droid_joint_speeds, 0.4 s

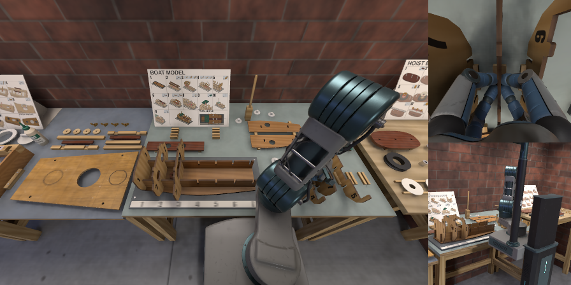R joints 12 43 3 142 0 35 -99, 366 -230 -4, 0 0 -100, 70 71 0, 10, tips 0 -16 157, 14 0 157, 0 13 157, -16 0 157. Torso joints 579. Base. Head 0 52. Camera 16 163 665, 62 0 -78, 0 -100 0

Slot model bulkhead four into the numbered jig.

[0.00, 0.01, -0.14, -0.03, 0.00, 0.17, 0.00, 1.00, 0.000, 0.011, -0.007, -0.015, 0.000, -0.008, 0.000, -0.014, -0.008, 0.017, 0.000, -0.008, 0.000, 0.000, 0.000, 0.000, 0.00, 0.00]
